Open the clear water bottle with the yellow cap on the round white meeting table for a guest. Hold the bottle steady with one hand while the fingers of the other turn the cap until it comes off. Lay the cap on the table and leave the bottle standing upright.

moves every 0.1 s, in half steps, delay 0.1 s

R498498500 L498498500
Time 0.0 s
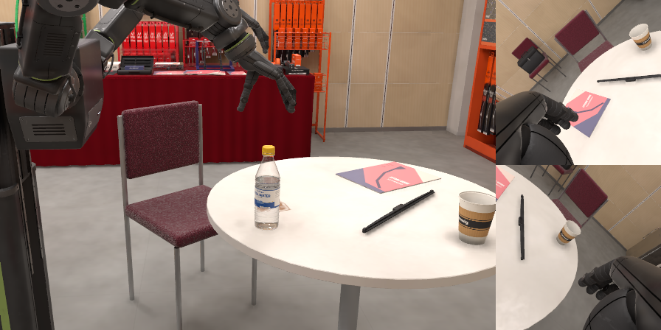C518 R510553501500600500599500512081t513490603i518589604m503590605r489590602l476588586e432493448 L500533608500600500401500488081t513510603i518411604m503410605r489410602l476412586e417497653

hold
Ri501500500r500491501l500498501
Rm501500500r500464495l502480506
Ri502500500m502500500r502447472l505455497
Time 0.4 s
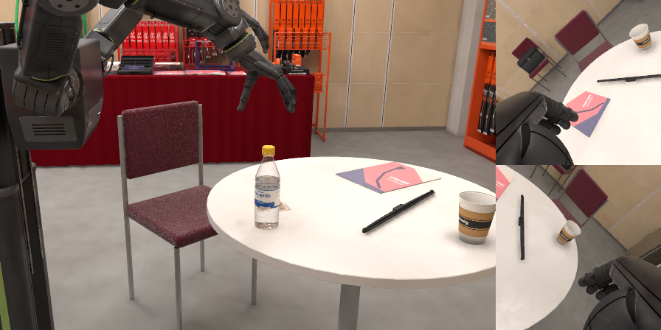C518 R510552501500600500599500512081t513490603i518589604m503590605r489583603l477586587e432493448 L500533608500600500401500488081t513510603i518411604m503410605r489410602l476412586e417497653

Rr502459456l506450473
Rr502482464l503470461
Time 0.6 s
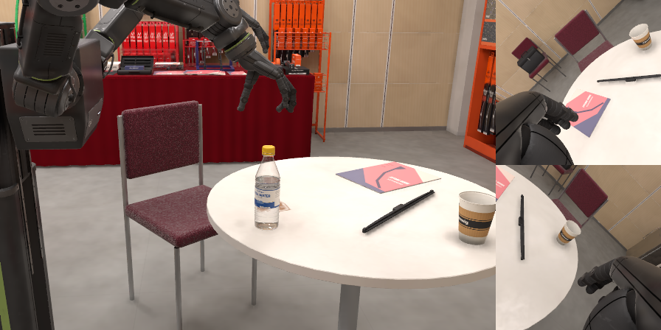C518 R510553501500600500599500512081t513490603i519589604m505590605r490541585l480551588e432493448 L500533608500600500401500488081t513510603i518411604m503410605r489410602l476412586e417497653

Rl502491470
Rr500500496l500500487
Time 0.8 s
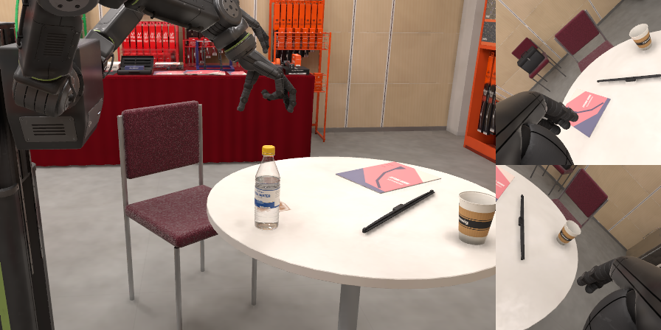C518 R510552501500600500599500512081t513490603i520589604m505590605r491533560l482532558e432493448 L500533608500600500401500488081t513510603i518411604m503410605r489410602l476412586e417497653

Rr500501496
R496500499502502500500
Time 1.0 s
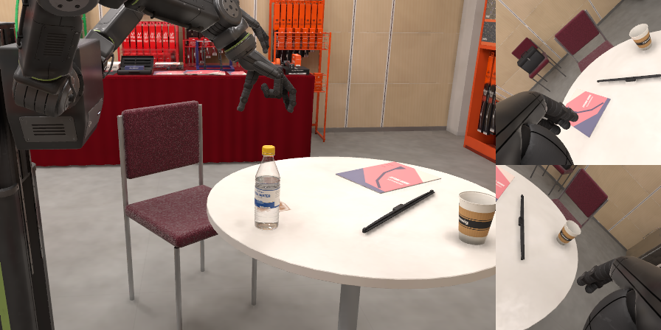C518 R510552501500600500599500512081t513489603i520589604m505590605r491533558l482532551e432493448 L500533608500600500401500488081t513510603i518411604m503410605r489410602l476412586e417497653

R495498497510506500500r500500498
R494494491523514501500e486508483
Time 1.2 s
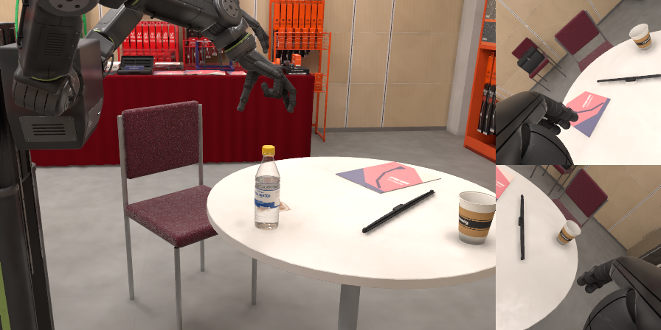C518 R510553501500600501599500512081t513489603i520589604m505590605r491534556l482532551e431494448 L500533608500600500401500488081t513510603i518411604m503410605r489410602l476412586e417497653

R493488485542526503500e475514471
R490482480560538505500e463522459
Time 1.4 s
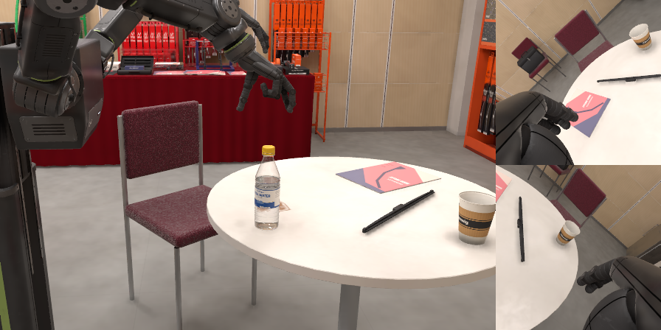C518 R510552501499600508600500507081t513489603i520589604m505590605r492534556l482532551e429494445 L500533608500600500401500488081t513510603i518411604m503410605r489410602l476412586e417497653

R489476476582550509500e451536445
R489468476603560513500e445552436
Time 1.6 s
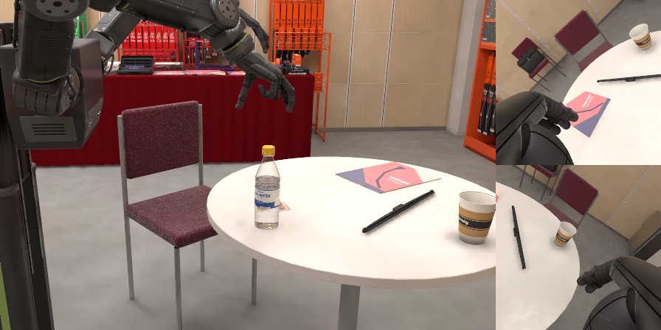C518 R509551500499596527600502495081t513489603i520589604m505590605r492534556l482532551e425497441 L500533608500600500401500488081t513510603i518411604m503410605r489410602l476412586e417497653

R493458475627566518500e440570429
R497450474648572523500e441592427
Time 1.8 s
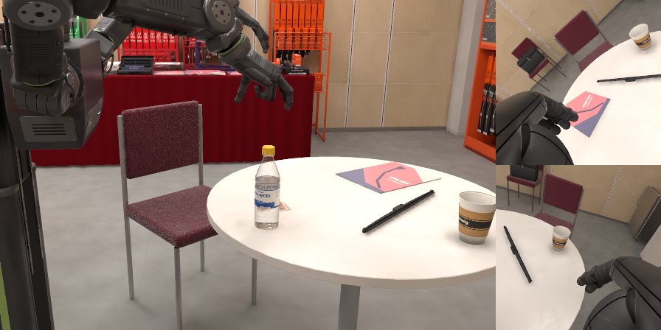C518 R508547498503583555597510479081t513489603i520589604m505590605r492534556l482532551e420503435 L500533608500600500401500488081t513510603i518411604m503410605r489410602l476412586e417497653

R504442471667572534500e448612429
R511438467686570546500e459634435
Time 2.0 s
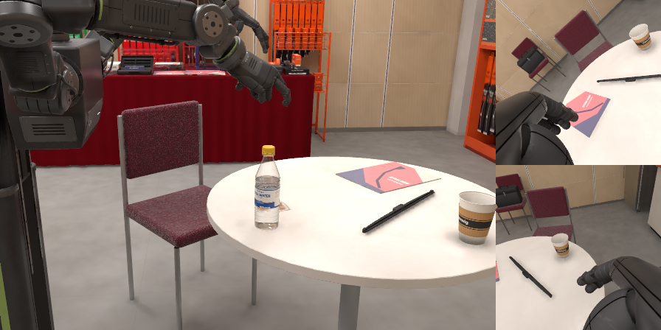C518 R509542497514551585590530468081t513489603i520589604m505590605r492534556l482532551e415512428 L500533608500600500401500488081t513510603i518411604m503410605r489410602l476412586e417497653

R522442467704562556500
R531458471718550572500
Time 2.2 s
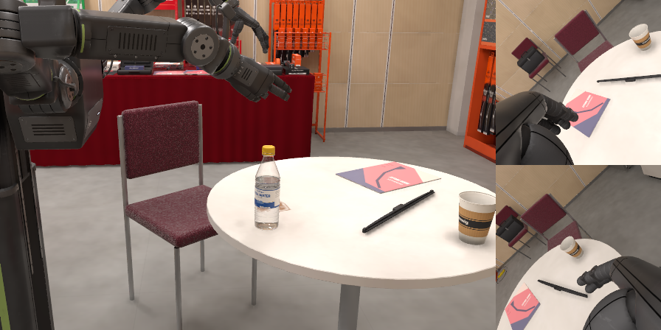C518 R510535494529503596577559475081t513489603i520589604m505590605r492534556l482532551e412524423 L500533608500600500401500488081t513510603i518411604m503410605r489410602l476412586e417497653

R540482487727534586500
R550512516728516600500
